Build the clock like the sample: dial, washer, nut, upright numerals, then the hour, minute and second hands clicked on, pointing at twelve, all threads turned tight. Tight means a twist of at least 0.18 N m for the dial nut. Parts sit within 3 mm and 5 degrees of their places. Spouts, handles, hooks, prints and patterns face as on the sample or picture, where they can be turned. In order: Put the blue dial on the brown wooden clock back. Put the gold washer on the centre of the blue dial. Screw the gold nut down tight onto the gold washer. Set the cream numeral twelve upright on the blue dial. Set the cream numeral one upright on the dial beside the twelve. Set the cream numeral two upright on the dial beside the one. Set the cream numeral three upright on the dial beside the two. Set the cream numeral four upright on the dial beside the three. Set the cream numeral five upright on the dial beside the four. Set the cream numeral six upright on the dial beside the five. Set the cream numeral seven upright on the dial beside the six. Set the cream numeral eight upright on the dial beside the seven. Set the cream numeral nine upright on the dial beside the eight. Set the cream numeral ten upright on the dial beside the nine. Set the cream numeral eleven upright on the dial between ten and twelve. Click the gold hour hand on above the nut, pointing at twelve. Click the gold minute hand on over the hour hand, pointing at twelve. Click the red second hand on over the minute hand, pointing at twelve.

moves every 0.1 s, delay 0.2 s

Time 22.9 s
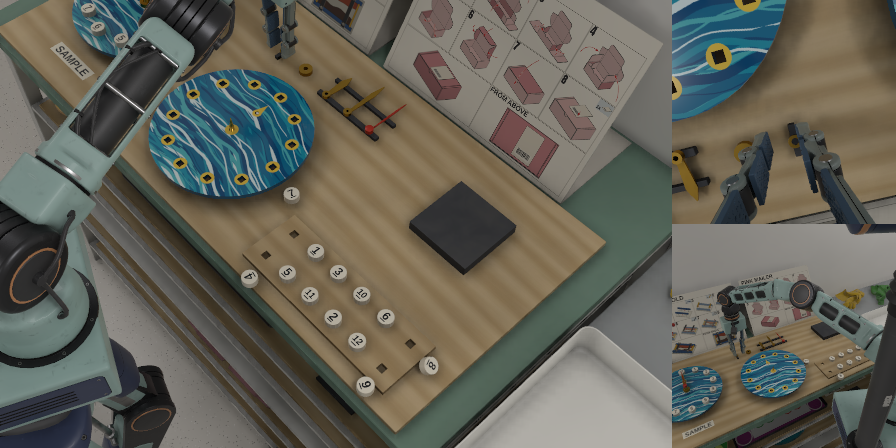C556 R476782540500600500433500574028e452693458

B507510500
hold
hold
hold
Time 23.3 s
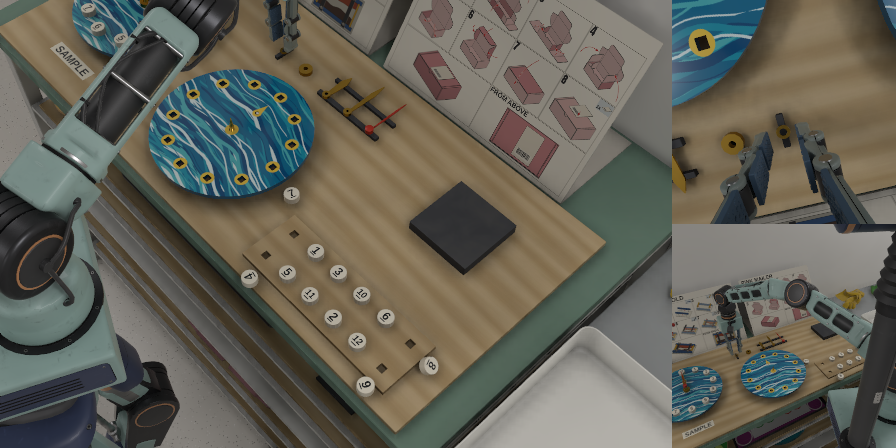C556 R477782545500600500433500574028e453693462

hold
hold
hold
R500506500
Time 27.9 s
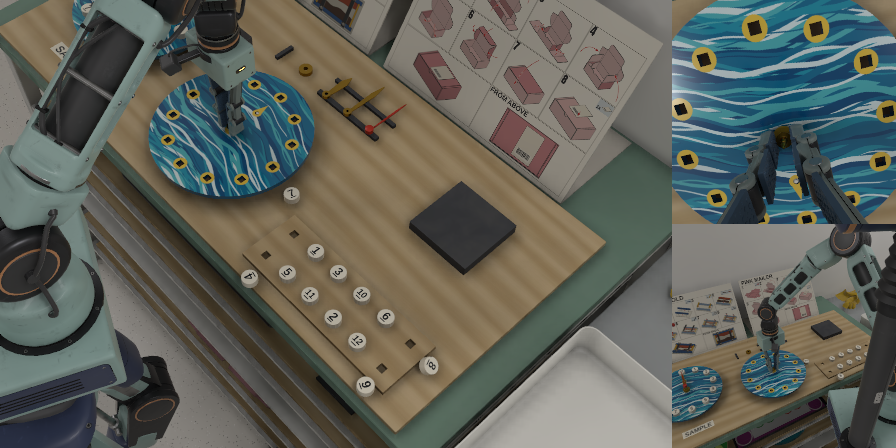C556 R456780492500600500433500574015e454650430

hold
hold
hold
R499501500500500500521
hold
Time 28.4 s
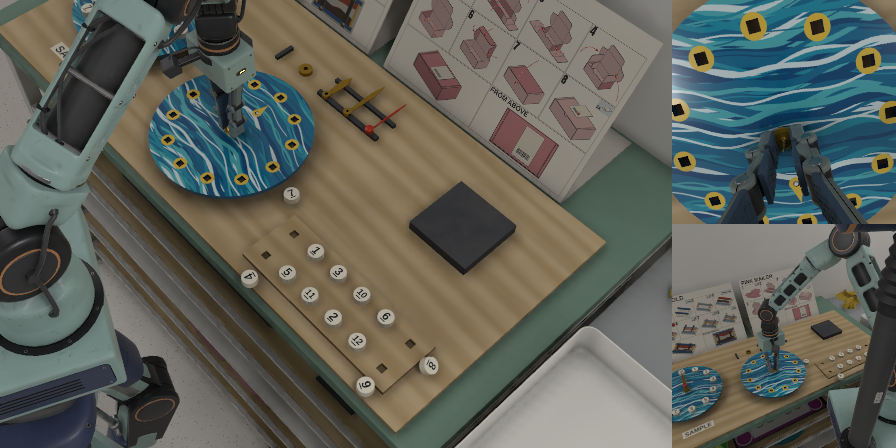C556 R456782493500600500433500574015e455650431

hold
hold
hold
hold
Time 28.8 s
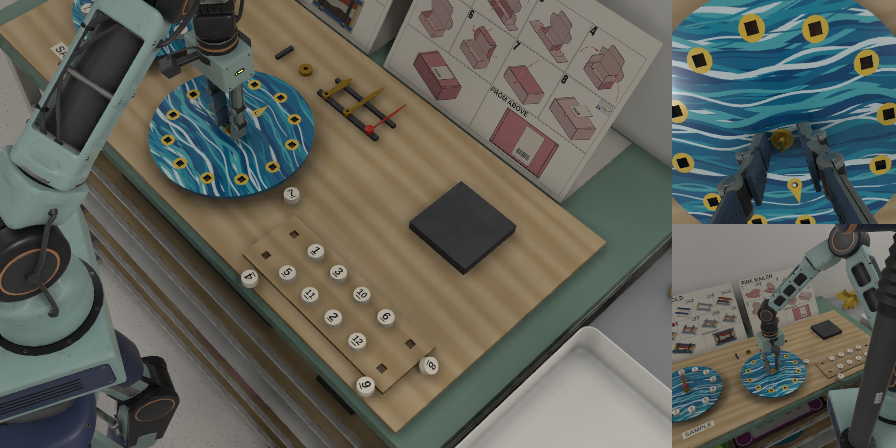C556 R456782493500600500432500574036e454650431

R500493499
R501480499
R503472504500501500500
R508474511500502500500
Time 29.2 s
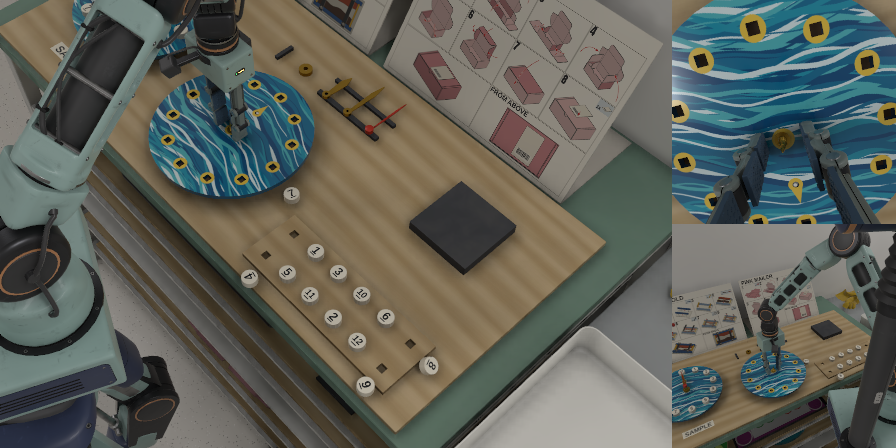C556 R456781492500600500433500574036e454650430

R516480522500504500500
R524487533500506501500
R529492540500507501500
R532497543500507500500
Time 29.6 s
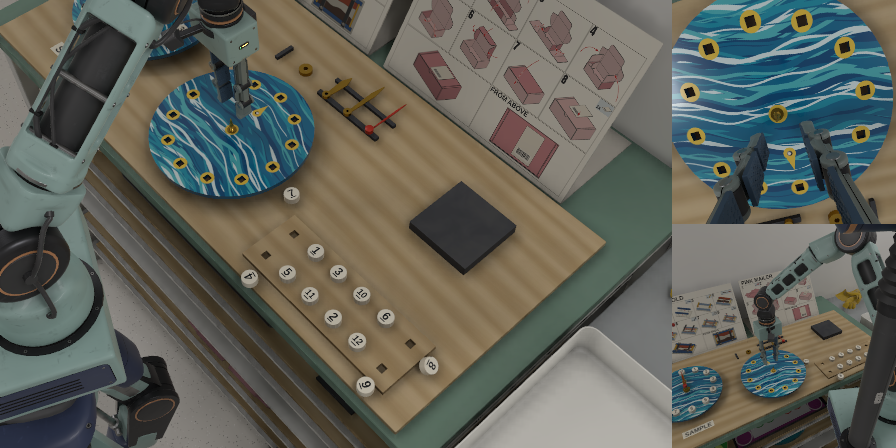C556 R460770497501600500435500576036e453647428

R531503542500507499500
R531508543500507499500
R530514541501507499500
R528521539501508499500
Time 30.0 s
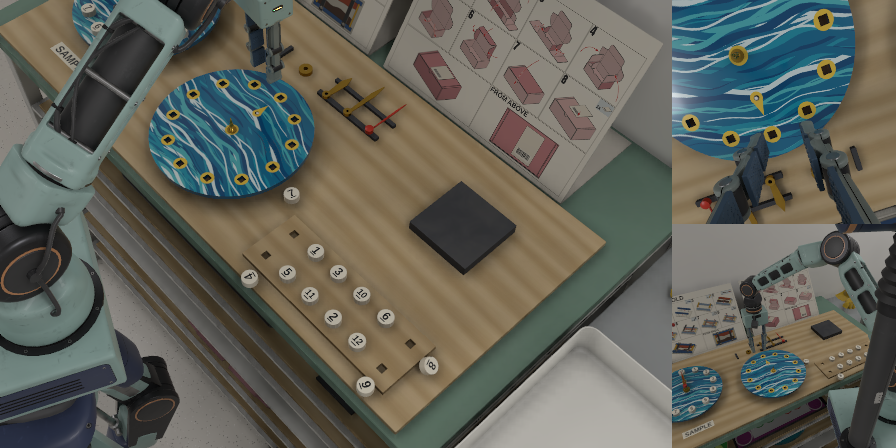C556 R473768515499600500443500582036e458660438

R523526531501507499500
R515529521501504499500
R508525510501502499500
R502519503
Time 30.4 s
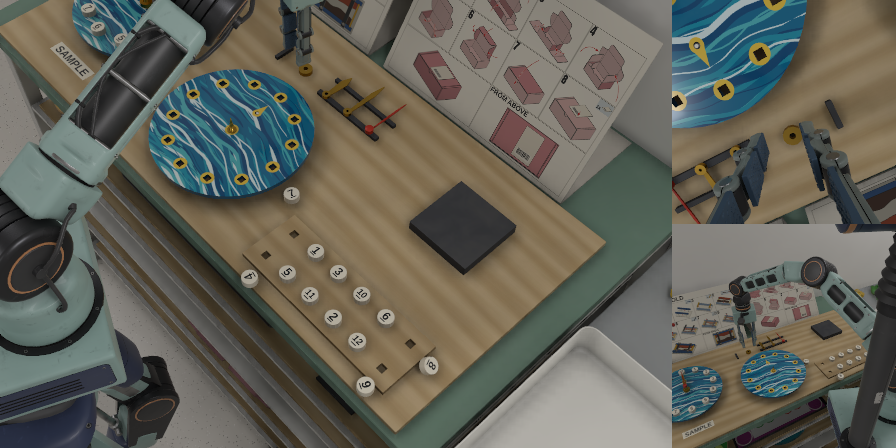C556 R484776531499600500452500588036e460680452

R500511500
R500505500
hold
hold
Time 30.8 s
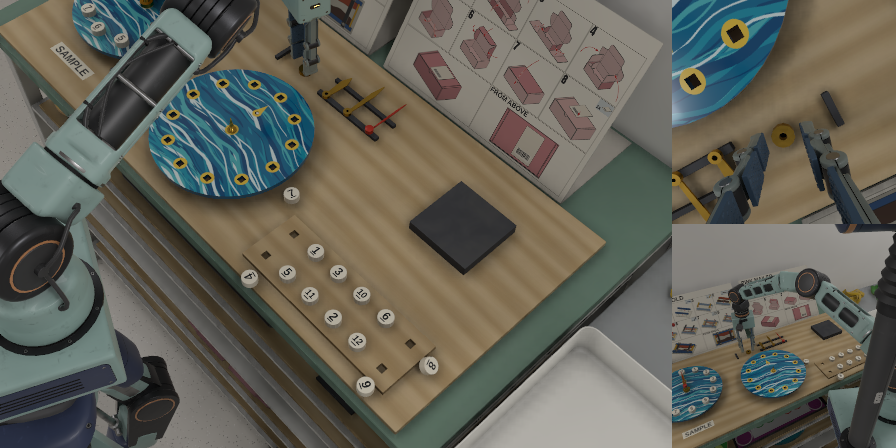C556 R486784533500600500454500589036e460687455

R501504500
R502508500
R502510500500501500500
R501508500
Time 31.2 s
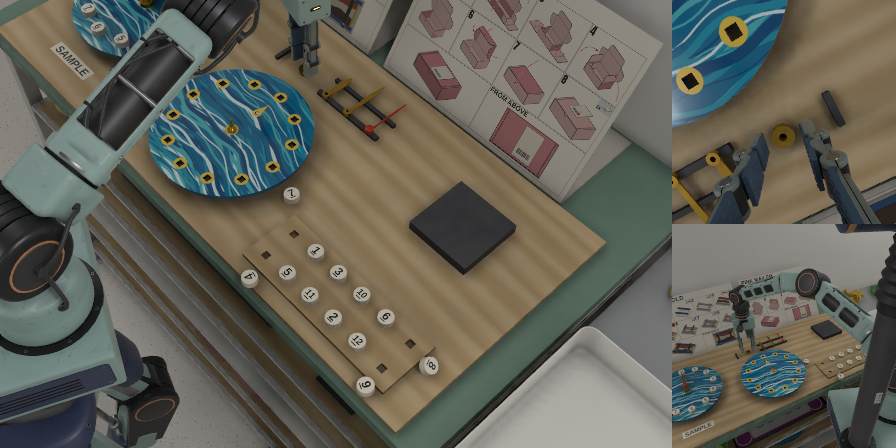C556 R487786533500600500454500589036e460687455

R500505500
hold
hold
hold
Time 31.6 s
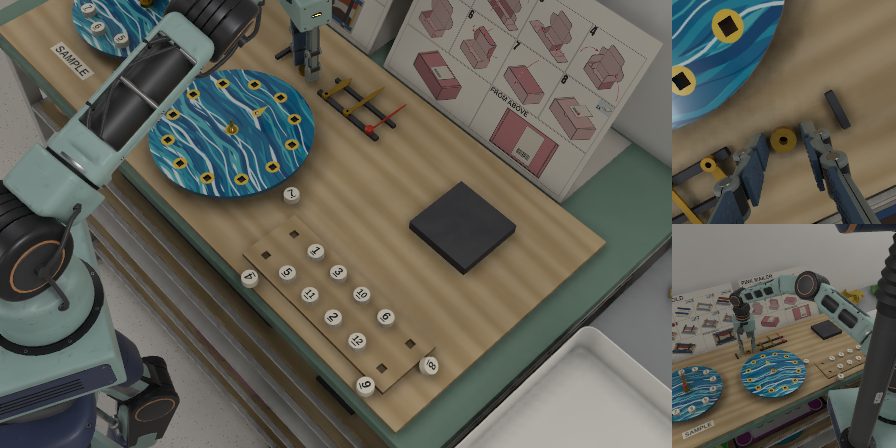C556 R487789533500600500455500589036e461689455

R500500500500500500483
hold
hold
hold
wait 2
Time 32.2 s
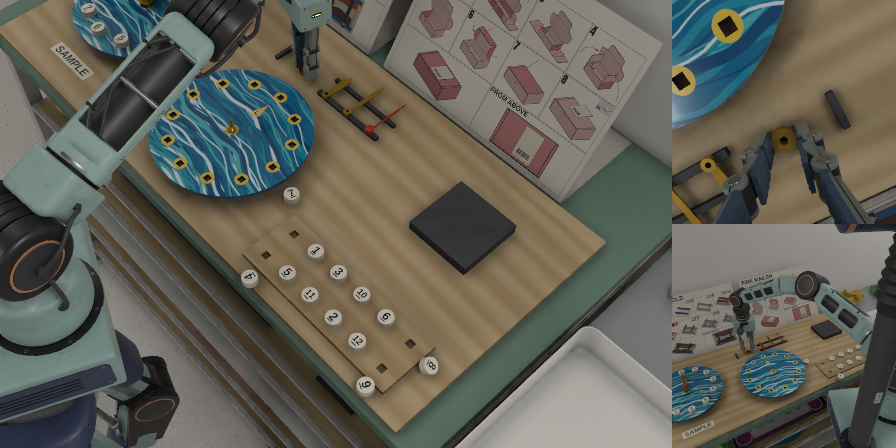C556 R487789533500600500455500589024e460689455

R500496500500500500493
R500491500500500500504
R499483498500499500500
R496477494500496500500
R490472486500492500500
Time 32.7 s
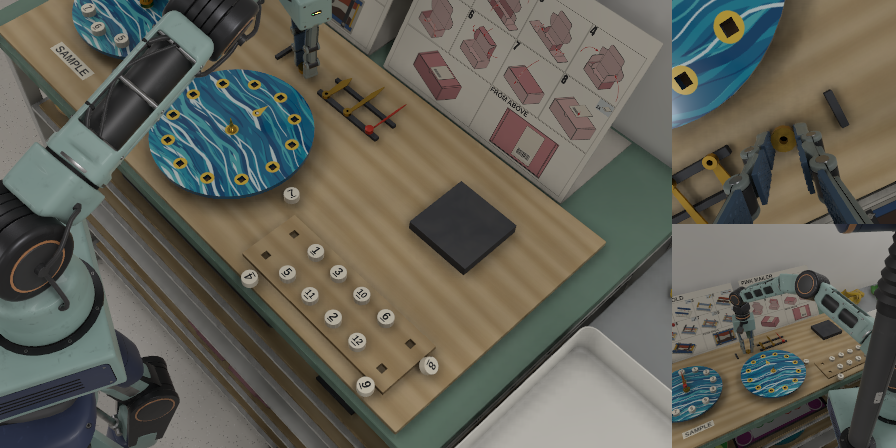C556 R487787533500600500455500589023e460688455

R481471475500487500500
R475474467500483500500
R471480461499481501500
R470487460499481501500
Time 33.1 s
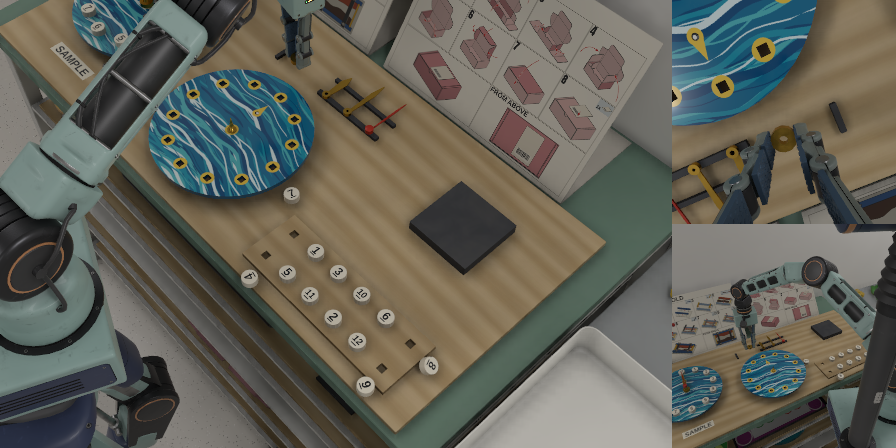C556 R483776527501600501445500583023e461674448

R469492459499481501500
R469495458499481501500
R469498458499480501500
R472503463499481501500
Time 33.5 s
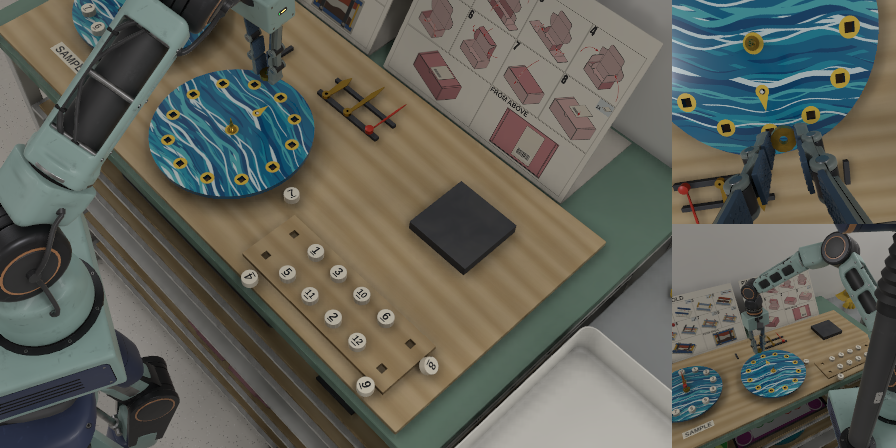C556 R470770510501600501424500564023e459657434

R478507472499483501500
R486509482499488501500
R494508493500495501500
R499506499
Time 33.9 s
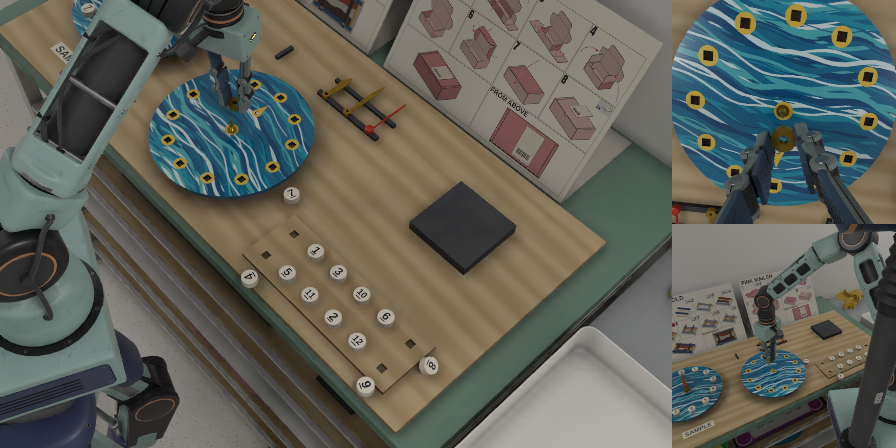C556 R458771494501600501409500541023e456648425

hold
hold
hold
R500502500
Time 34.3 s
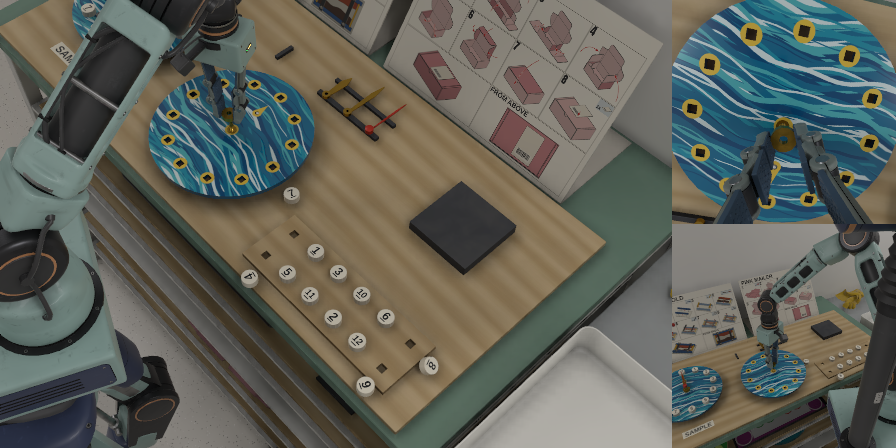C556 R456773493500600501407499537023e457648424

R500504500499500499500
R500507500
R500510500
R500510500
R500509500
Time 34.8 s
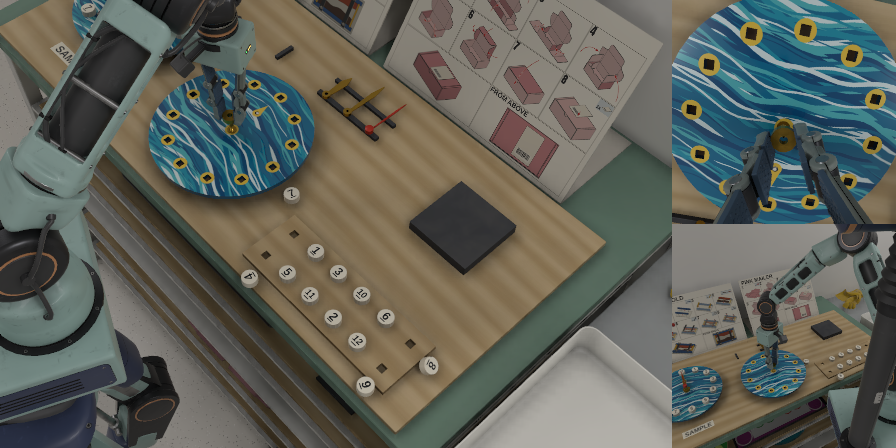C556 R456775493501600500407501537023e457649426

R500508500
R500507500
R500505500
R499503500
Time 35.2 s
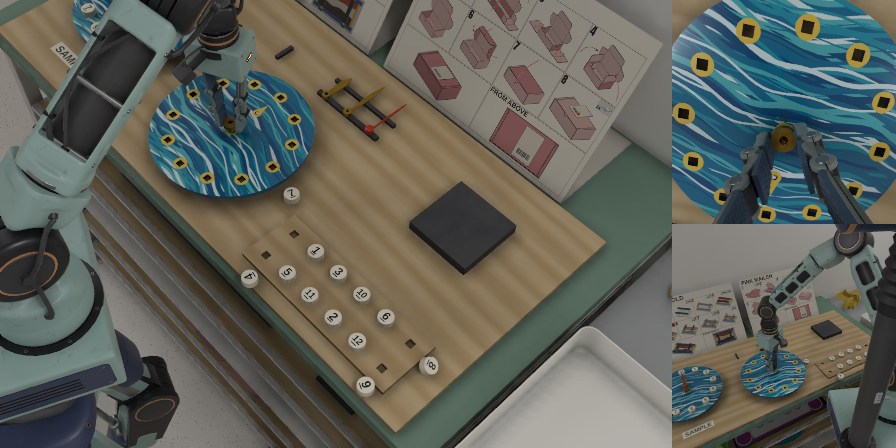C556 R456779493500600500407501537023e458651428

R499502500
hold
hold
R499502500500522500500
R499501499500545500500
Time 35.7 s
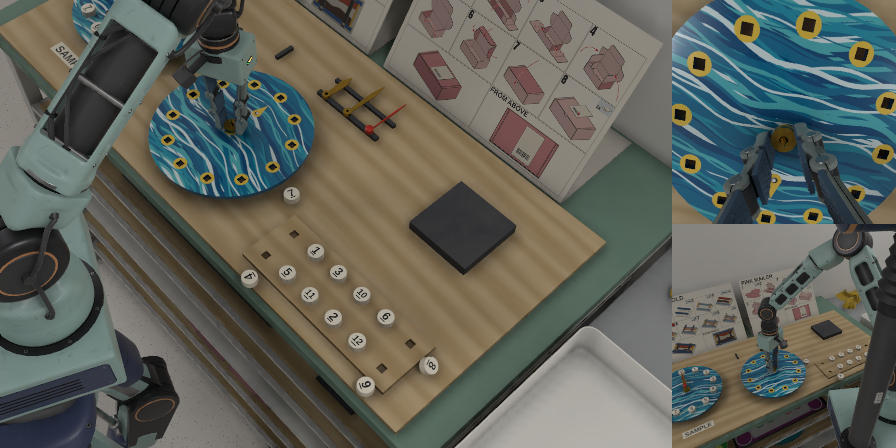C556 R456780493501600500407501537023e458652428

R499501499500555500500
R499501499500555500500
R499501499499556500500
R499501499499555500500
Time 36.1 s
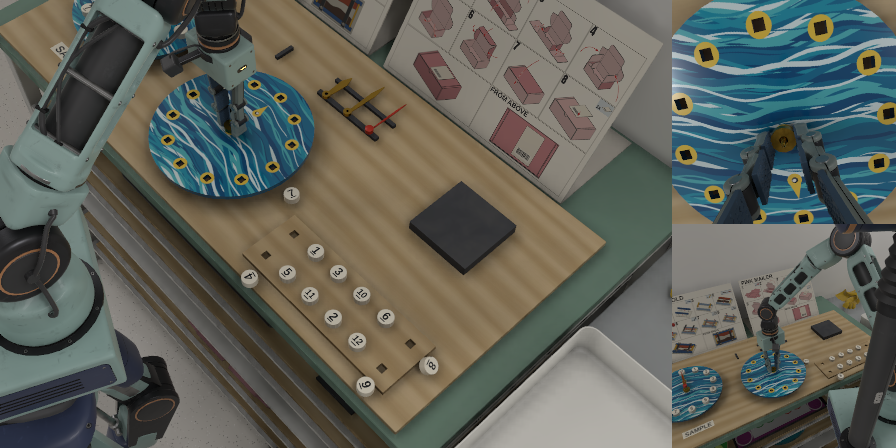C556 R457780493501600500438500578023e454649430

R499501499499556500500
R499501499499556500500
R499501500499556500500
R499501500499555500500
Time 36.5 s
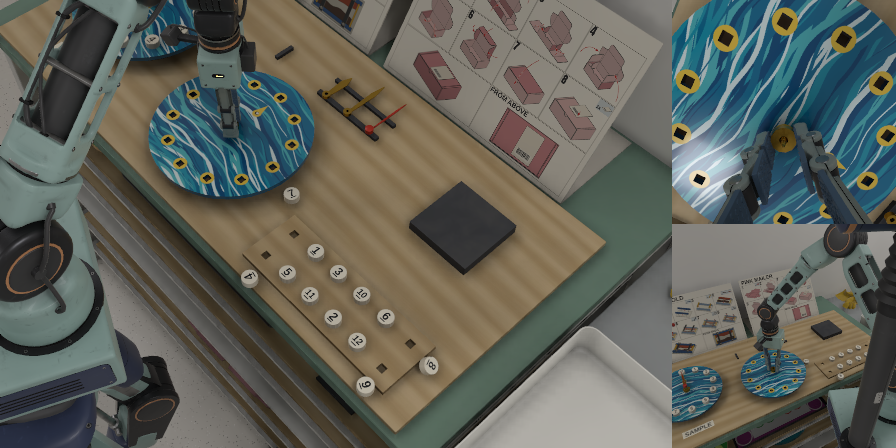C556 R457780492500600500515500599023e446647434

R499501500499554500500
R499501500499555500500
R499501500499555500500
R499502500500555499500e480499510
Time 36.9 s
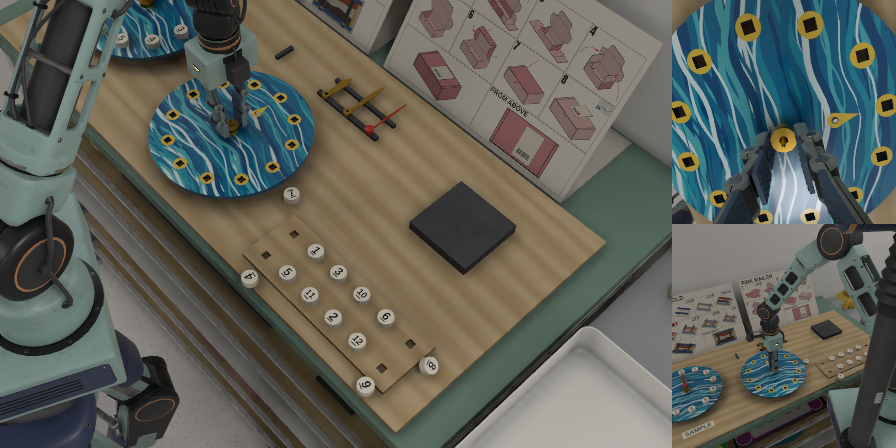C556 R456780492500600500583500555023e439645437

R500502500500555499500
R500502500499554500500
R500502499499555500500
R500502499499555499500
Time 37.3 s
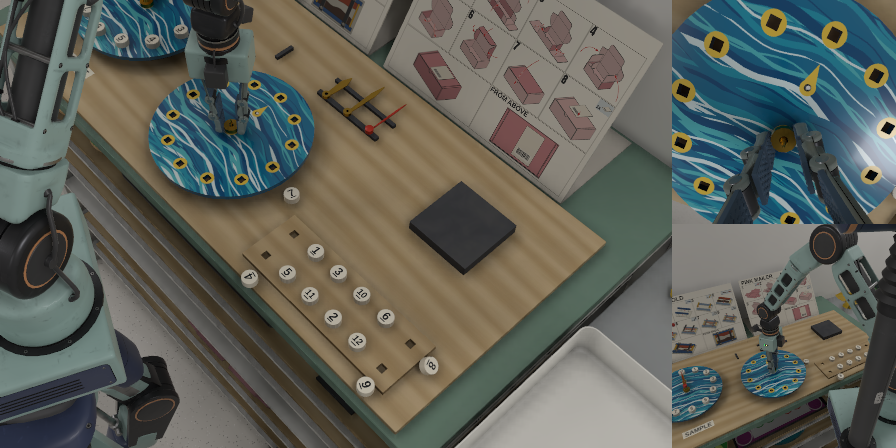C556 R456780492500600501597500477023e432644441

R500502499499554499500
R500502499499555499500
R501502499500555499500
R501502499499554499500
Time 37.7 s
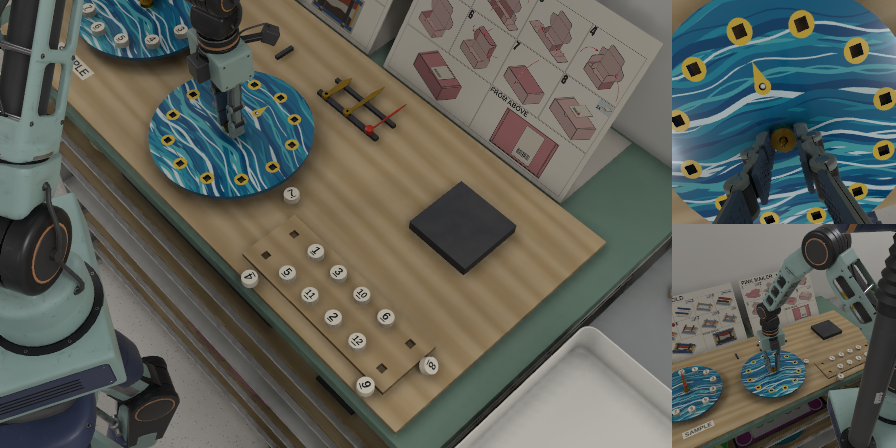C556 R456780493500600500549501413023e425645444

R501502499499554500500e479506511
R501502499499556499500
R501502498499554499500
R501502498499555499500
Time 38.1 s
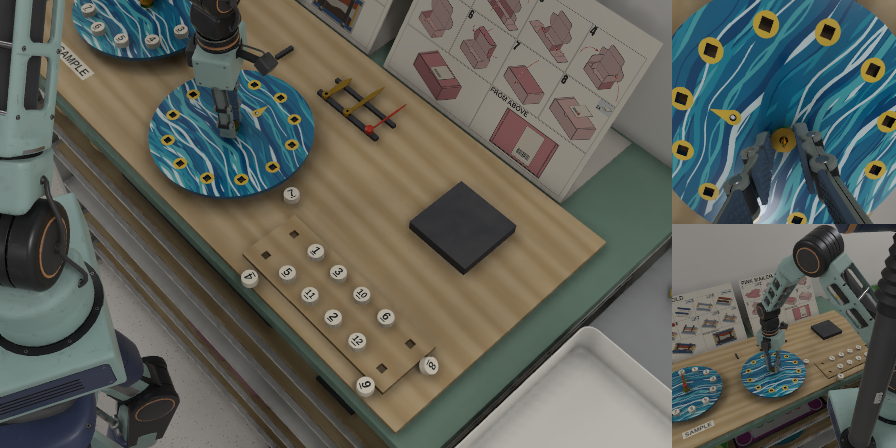C556 R456780493499600501470501405023e417646448

R501502498499555499500
R501502498499555499500
R501502498499554499500
R501502498499555499500
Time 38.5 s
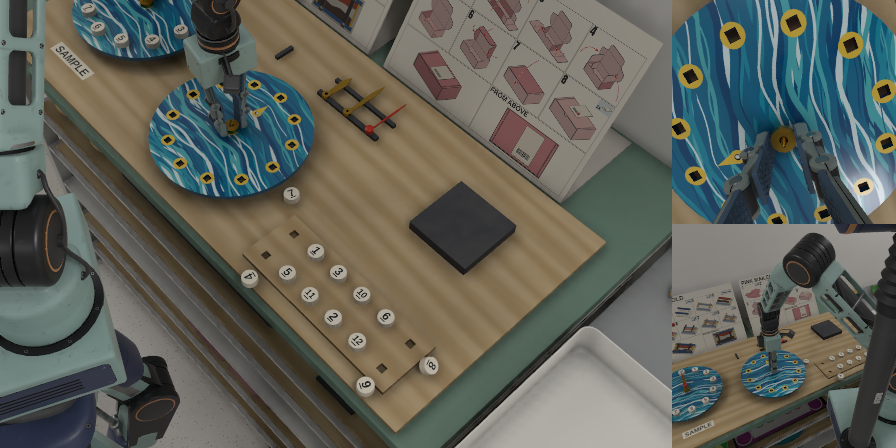C556 R456780493500600501409500457023e409649452

R501502498499556499500
R501502498499552499500
R501501498499532499500
R500501498499511499500
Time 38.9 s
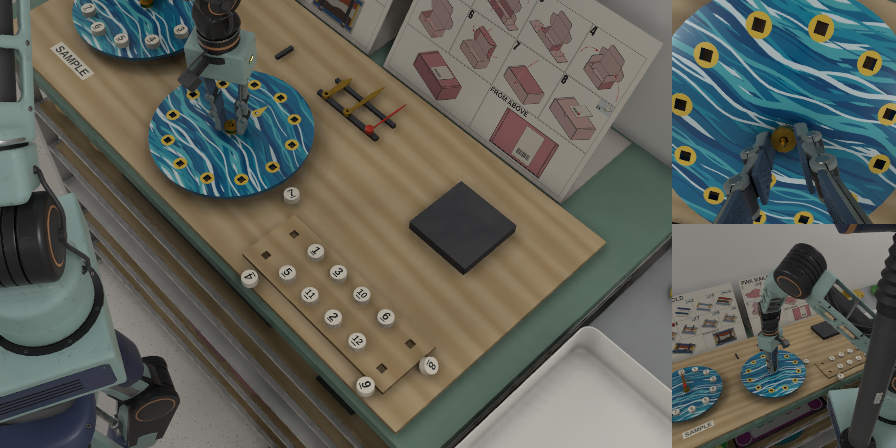C556 R456780493500600501407499537023e402653456

hold
R500501498499500500500
hold
R500501498499499500510
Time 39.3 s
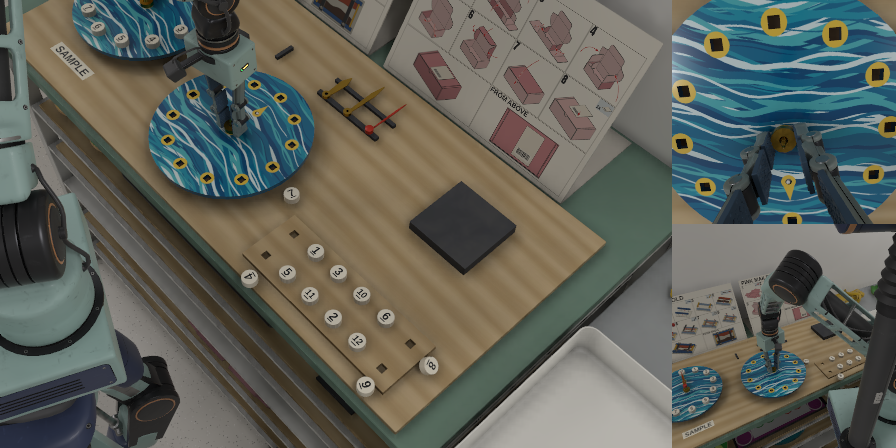C556 R456780493500600501422500562023e399654457

hold
hold
hold
R500501500500496500500
R500501500500478500500
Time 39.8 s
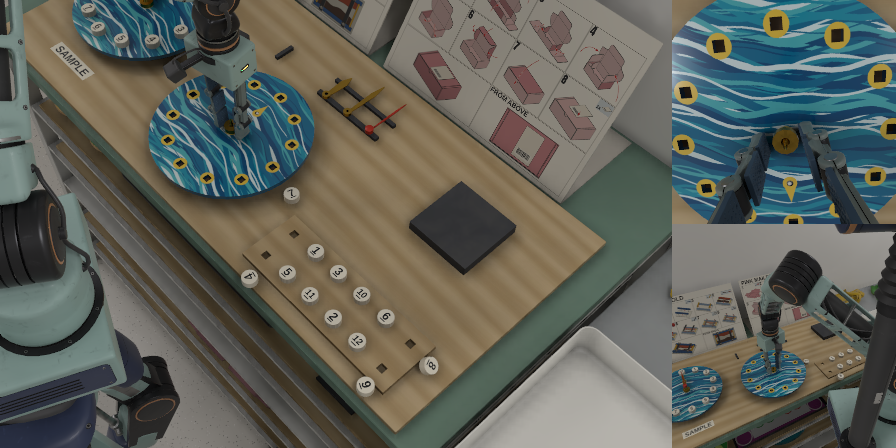C556 R456781493500600500421500562034e399655457

R500500500500458500500
R500499500500449501500
R500499500500447501500
R500500500500446501500e515492493
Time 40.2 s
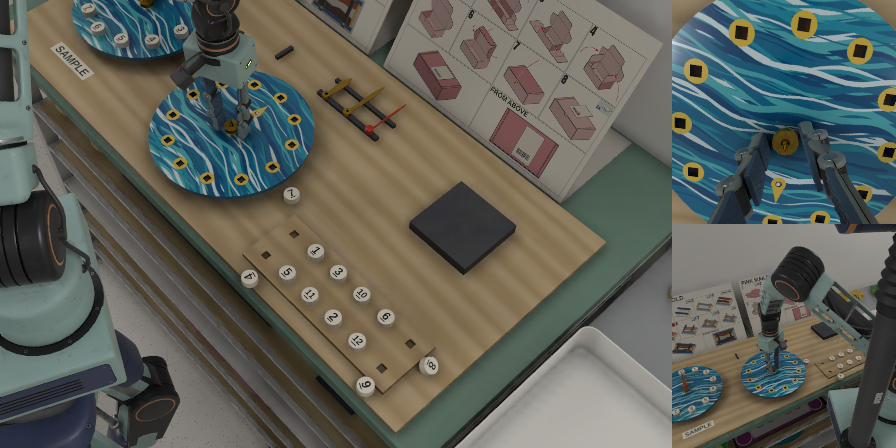C556 R456781493501600500406500533034e402653455

R500500500500446500500
R500500500500448500500
R500500500500447501500
R500500500500447501500
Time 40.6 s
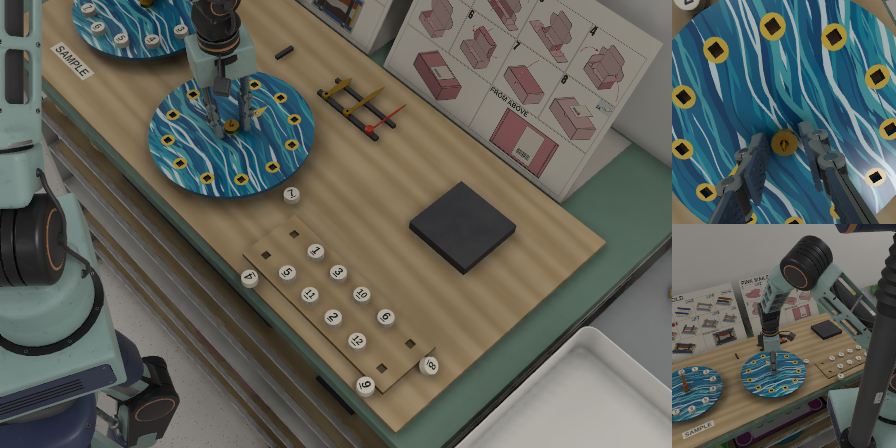C556 R456781492500600500411500455034e409649452

R500500501500447501500
R499500500500447501500
R500500500500448501500
R500500500500447501500
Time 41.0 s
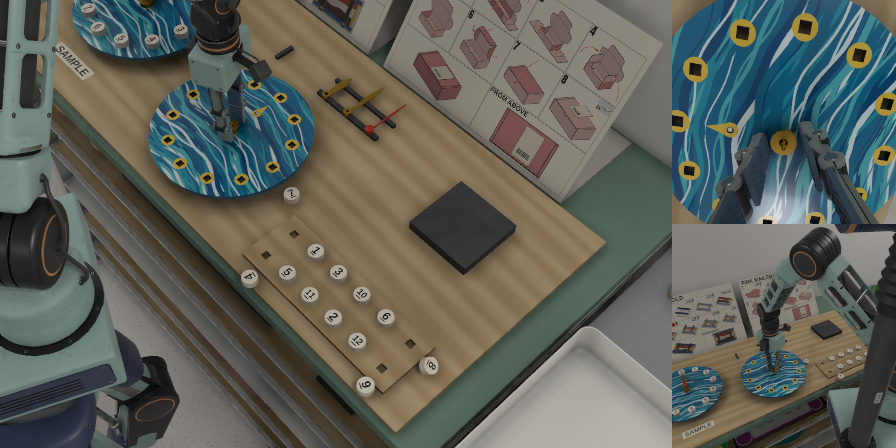C556 R456781492500600500470500405034e417647449

R500500500500446501500
R500500500501447501500
R500500500501447501500
R500500500500448500500
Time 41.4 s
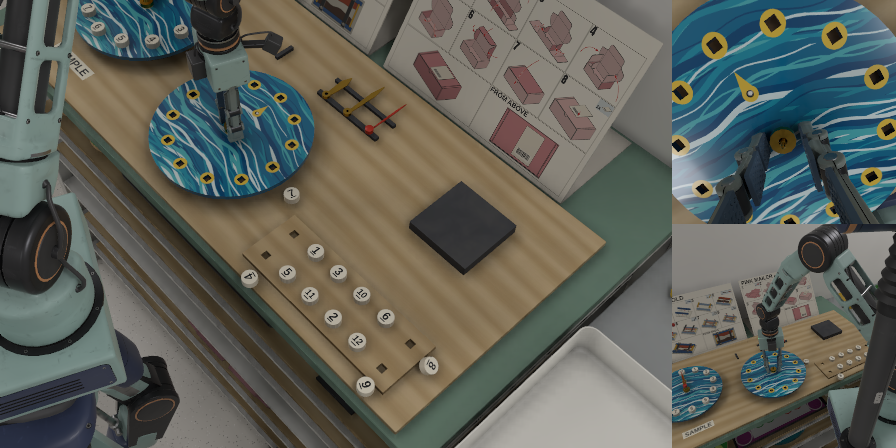C556 R456781492500600500547500412034e424645445

R500500500500447500500
R500499500500447501500
R500499500500448501500e514500493
R500500500501447501500
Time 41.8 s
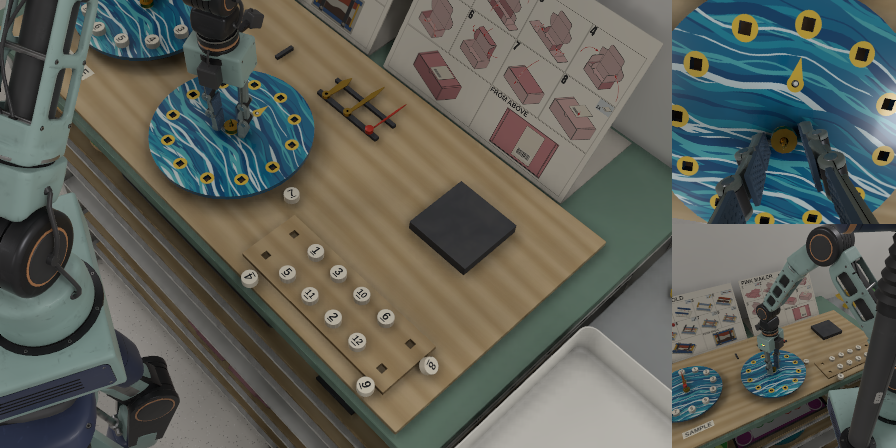C556 R456781492500600500596500473034e432645441

R500501500501446501500
R501500500500447500500
R500500500500448500500
R499500501500448500500
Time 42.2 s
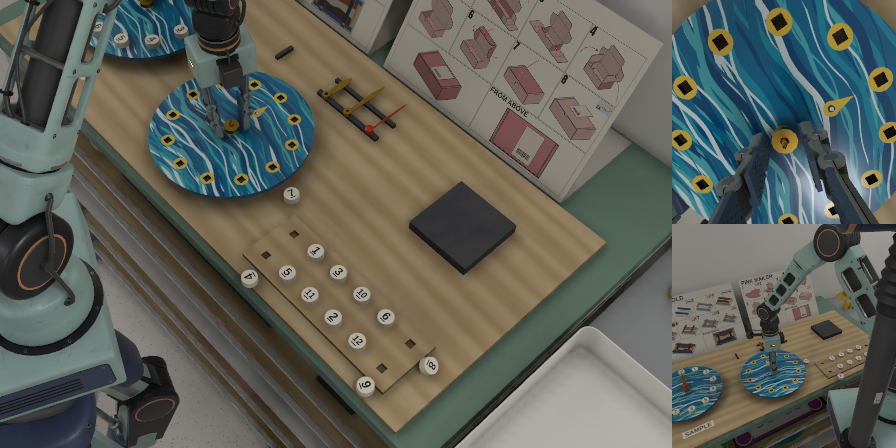C556 R456781492499600500586500550034e439645438

R500500500500446501500
R500500500501446501500
R500500500501447501500e515504492
R500500500501447500500
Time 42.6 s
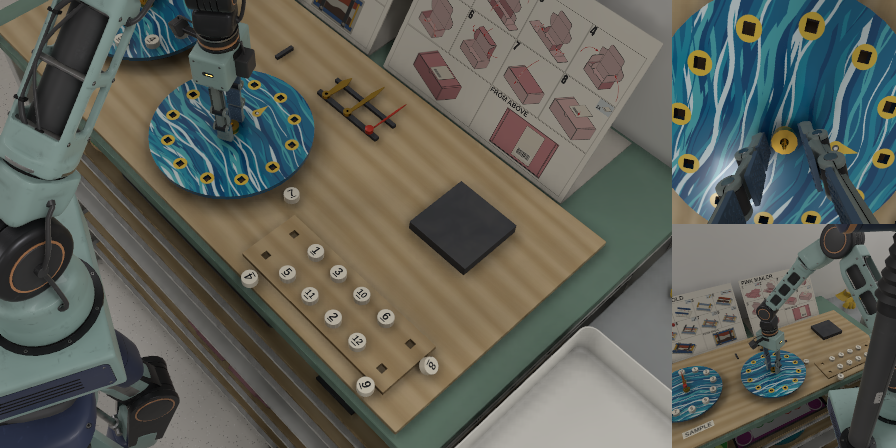C556 R456781492500600499525501597034e446647435

R500500501500446500500
R500500500500447500500
R500500501501447500500
R500500500501448500500
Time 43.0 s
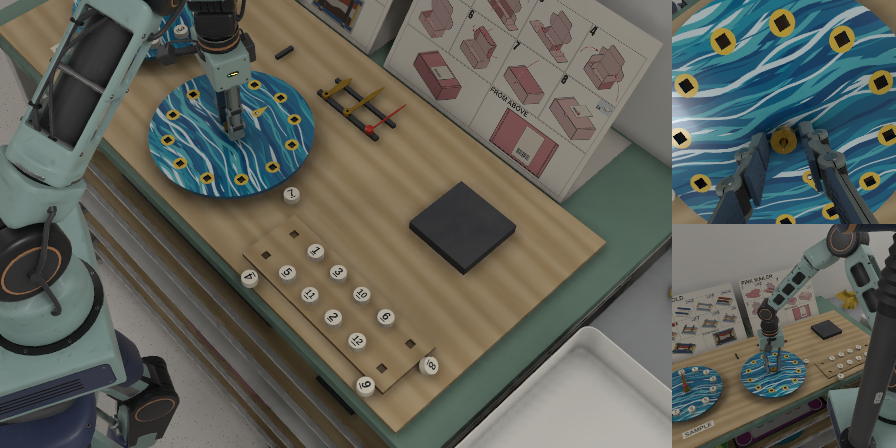C556 R456781492500600500448501585034e453649431

R500500500500451500500
R500500500500468500500
hold
hold
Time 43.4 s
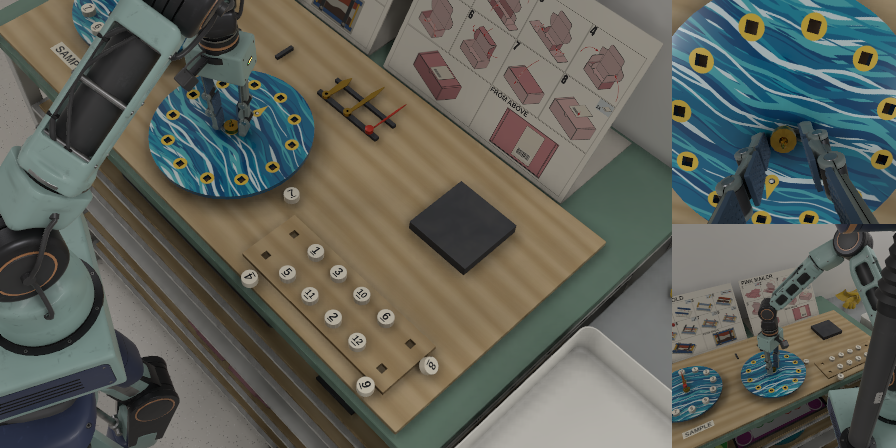C556 R456781493501600500403501524034e460653428

hold
R500500500500500501485
hold
hold
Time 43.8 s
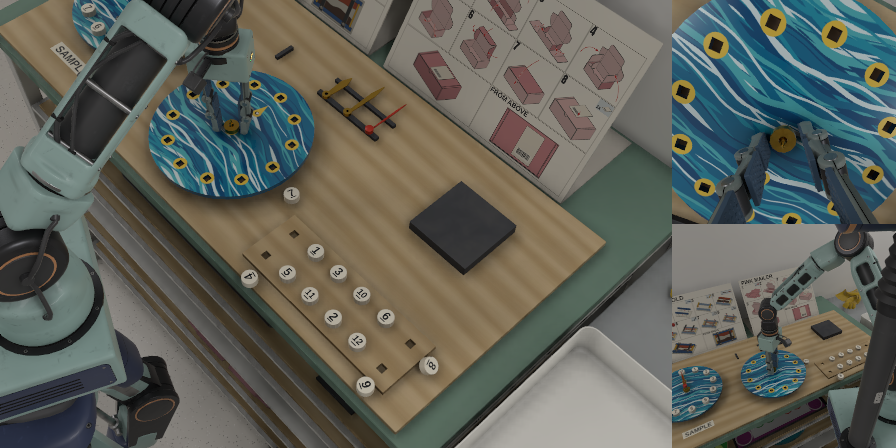C556 R456781493501600500401501514034e461653427

hold
hold
hold
R500500500500512500490
R500500500499533500500
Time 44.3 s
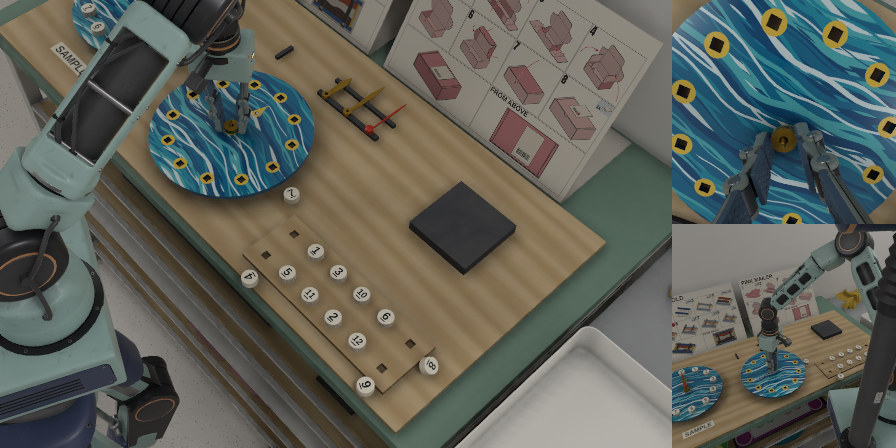C556 R456781493500600500401500514025e461654427

R499500500499548500500
R499501499499552499500
R499501499499554499500
R499501499499554500500
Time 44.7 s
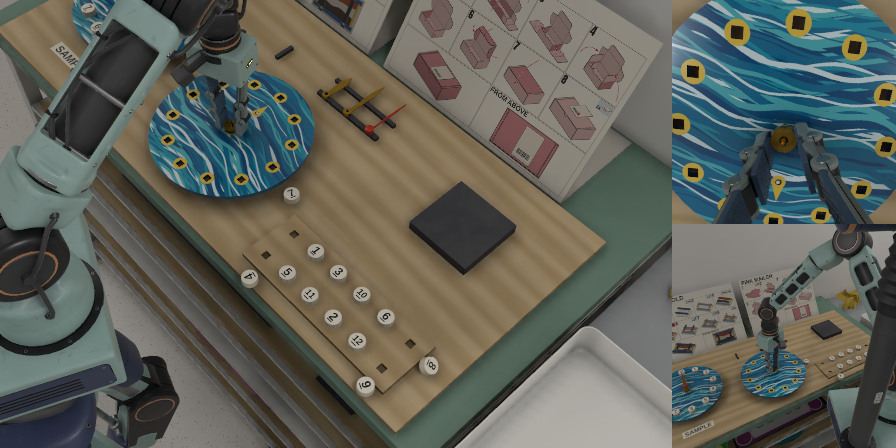C556 R457781493500600500415500553025e458652429

R499501499499553500500
R499501500499553500500
R499501500499553500500
R499501500499553499500e479495511
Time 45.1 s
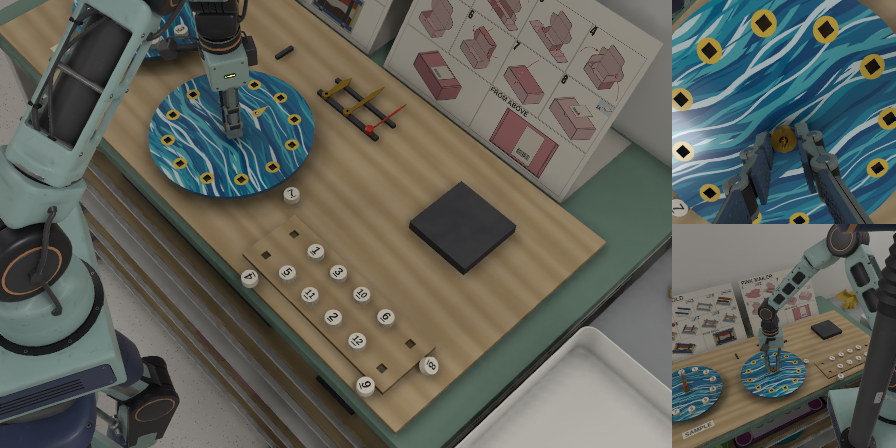C556 R457781492500600500480500598025e450648432

R499501500499553500500
R499501500499552500500
R499501500499554500500
R499501500499554500500
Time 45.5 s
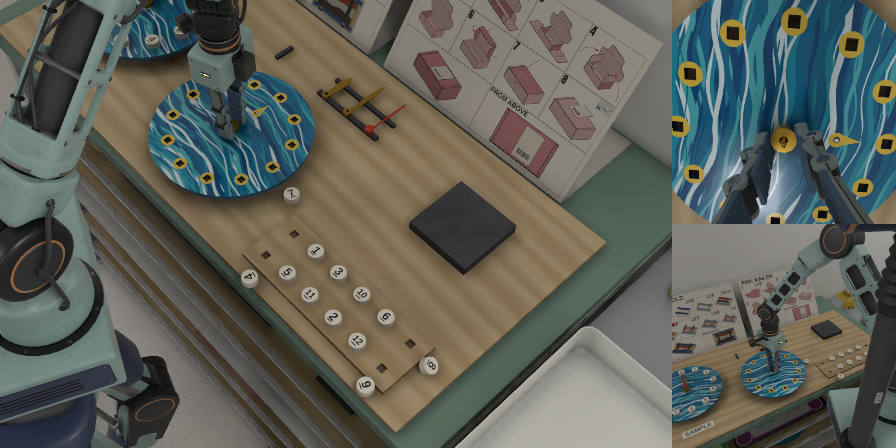C556 R457781492500600500556500583025e443646436

R499501500499554500500
R499501500499553500500
R500501500499554500500
R500502500500552500500
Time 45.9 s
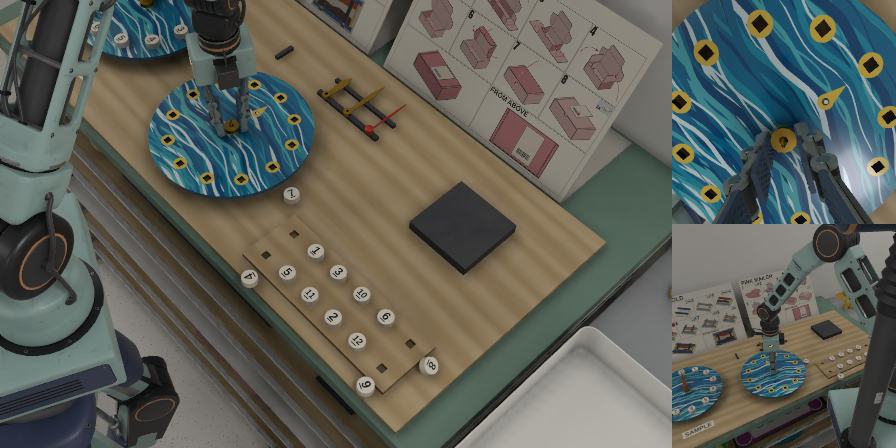C556 R456781492500600500598500518025e436645439

R500502500500553499500
R500502500499554499500
R500502500499554499500e479502511
R500502499499553499500
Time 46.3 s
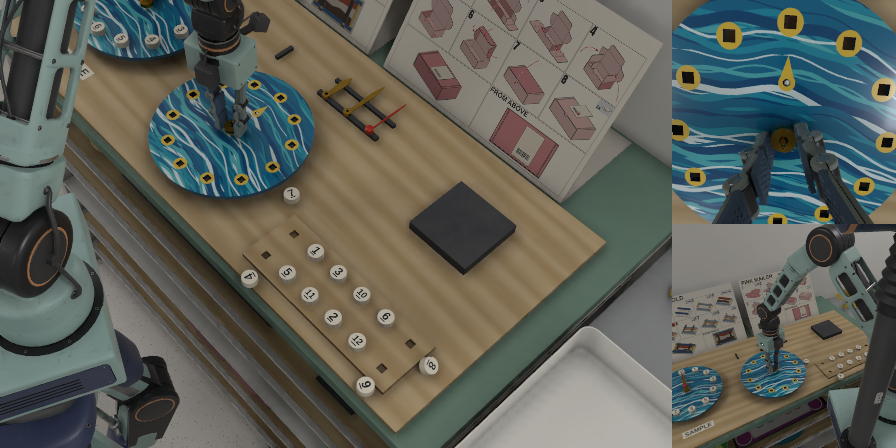C556 R456781492500600501581501442025e429645442

R501502499499553499500
R501502499499553499500
R501502499499554499500
R501502499499553499500
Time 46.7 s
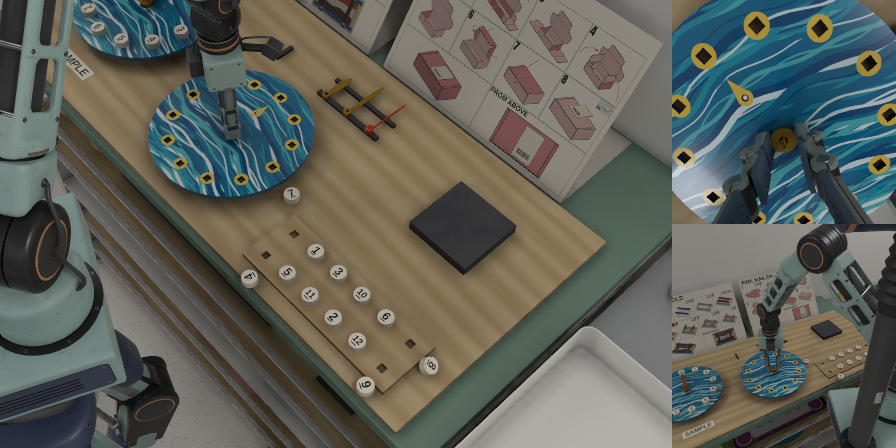C556 R456781493500600501515501401025e421645446

R501502499499553499500
R501502498499553500500
R501502498499554500500
R501502498499553499500
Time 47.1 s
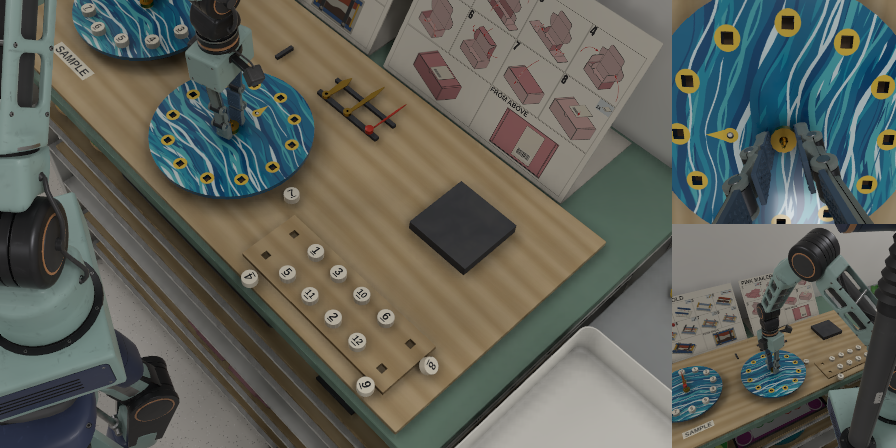C556 R456781493500600501439501420025e414647450

R501502498499553499500
R501502498499554499500e478512511
R501502498499553499500
R501502498499553499500
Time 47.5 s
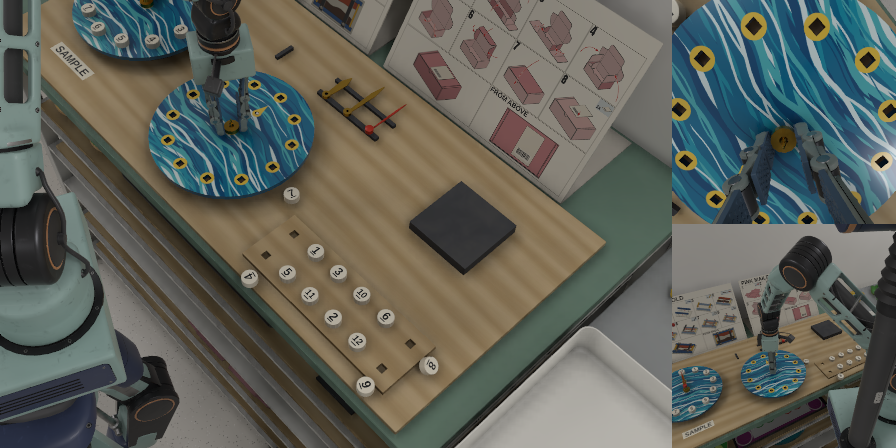C556 R456781493500600501401500489025e407650453

R501501498499542499500
R500501498499521499500
hold
R500501498499500500500
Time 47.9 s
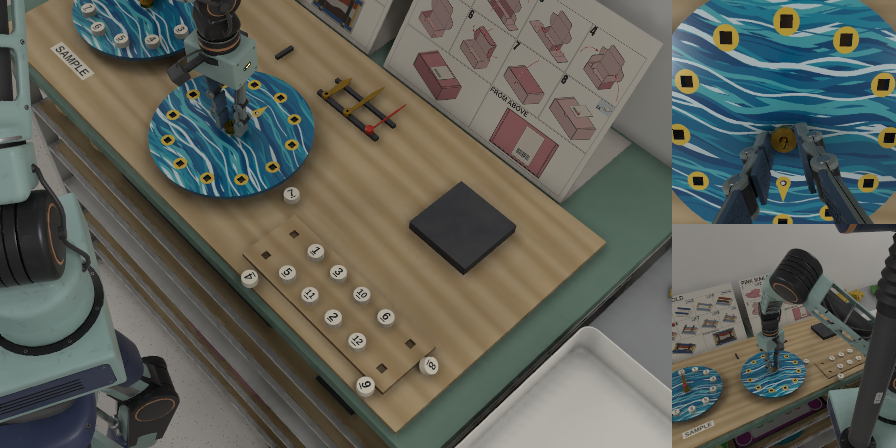C556 R456781493500600501419499558025e399654457

hold
hold
R500501498499499500510
R500501498499499500508
hold
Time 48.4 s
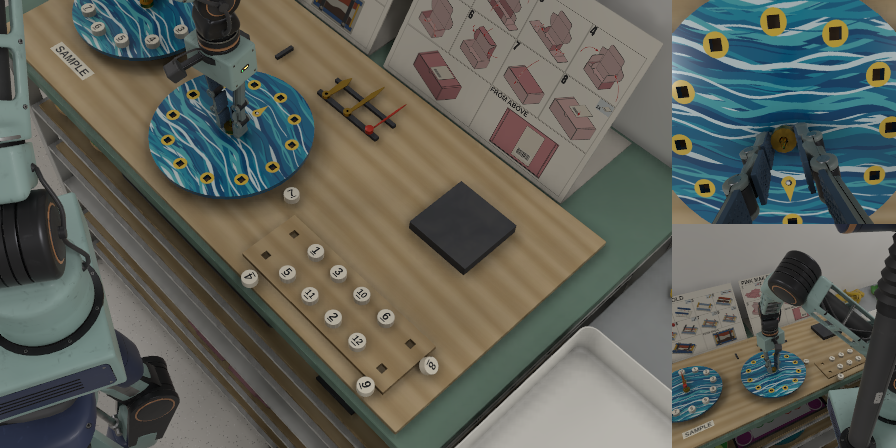C556 R456781493500600501422500562025e399655457

hold
R500500500500488500500
R500500500500467500500
R500500500500452500500
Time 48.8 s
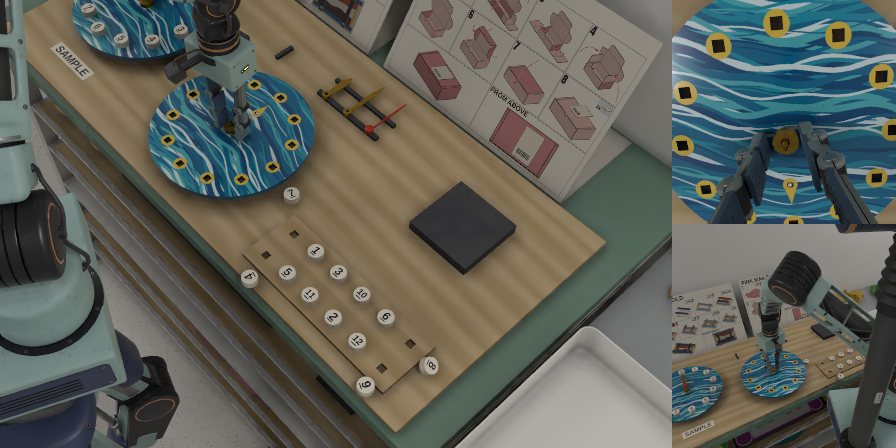C556 R456781492500600500420500560033e399655457

R500500500500448501500
R500500500500446501500
R500500500500446501500
R499500500500446500500
